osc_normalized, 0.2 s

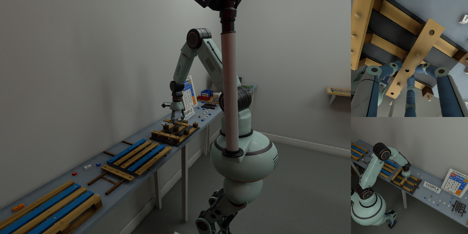R 406 -126 887, 1 4 -100, 1 -100 -3, 27, tips 0 -26 147, 15 12 144, -14 12 144. Base. Camera -295 964 1433, 51 -78 -37, -84 -54 -2

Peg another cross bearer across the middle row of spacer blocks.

[0.004, 0.008, -0.047, 0.030, 0.019, -0.020, 0.83, 0.000, 0.000, 0.000, 0.000, 0.000, 0.000, 0.000, 0.000, 0.000, 0.000, 0.000, 0.000]
